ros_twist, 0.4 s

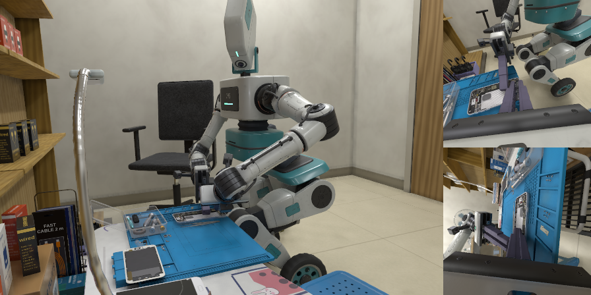R 356 325 18, 18 92 -35, -7 -34 -94, 0. L 321 353 37, -17 -85 -50, -98 20 0, 9. Camera 631 1286 373, -32 -93 -16, -94 33 -3

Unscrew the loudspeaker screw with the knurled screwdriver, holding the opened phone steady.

right_twist: {linear: {x: 0.000, y: 0.000, z: 0.000}, angular: {x: 0.00, y: 0.00, z: 0.00}}
right_gripper: {position: 0.000}
left_twist: {linear: {x: 0.002, y: 0.005, z: 0.008}, angular: {x: 0.00, y: 0.00, z: 0.00}}
left_gripper: {position: 0.000}
